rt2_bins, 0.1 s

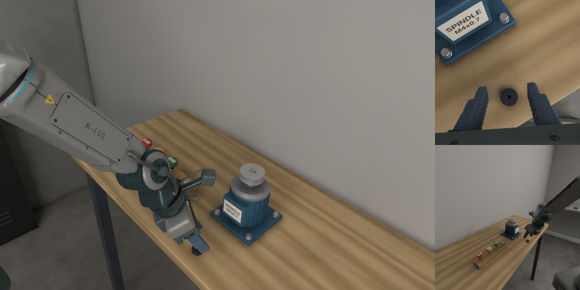R 200 -373 908, 8 -45 -89, -99 -15 -1, 47. Base. Camera -243 -315 1437, 82 -16 -55, -15 -99 5

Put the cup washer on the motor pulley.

0 129 128 122 128 128 128 145 128 128 128
